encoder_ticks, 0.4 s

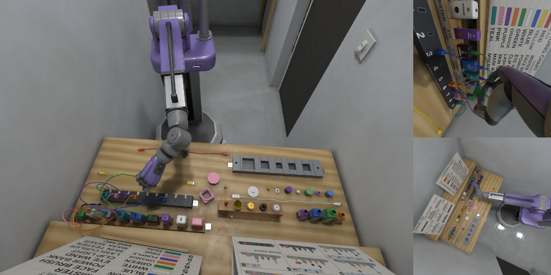R joints -2 82 133 -59 -59 11, 737 -141 170, -16 -79 -59, 99 -15 -6, 0, tips 18 34 104, 19 60 104, 7 32 70, -8 29 64, -17 31 56. Torso joints 692. Base. Camera 1048 94 891, -55 4 -83, 9 100 -2
2023,2983,133,1381,1372,2176,0,18,34,104,19,60,104,7,32,70,-8,29,64,-17,31,56,692,0,0,2048

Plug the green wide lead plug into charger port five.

2012,2871,204,1171,1308,2393,0,18,42,99,20,50,99,7,32,70,-9,29,62,-17,31,57,692,0,0,2048
